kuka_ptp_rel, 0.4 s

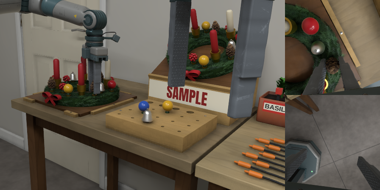R joints -19 124 26 120 -60 77 -140, 457 -393 269, 0 0 -100, 0 -100 0, 128. L joints 105 66 -114 118 -89 79 -118, 503 385 72, 0 0 -100, 20 -98 0, 31. Torso joints 614. Base. Camera 244 -697 358, 38 89 -26, 92 -38 4

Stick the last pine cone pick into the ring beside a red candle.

L: PTP_REL {A1 -0.06, A2 0.00, A3 0.06, A4 -0.04, A5 0.00, A6 0.02, A7 -0.03}
L: GRIP(1.3)
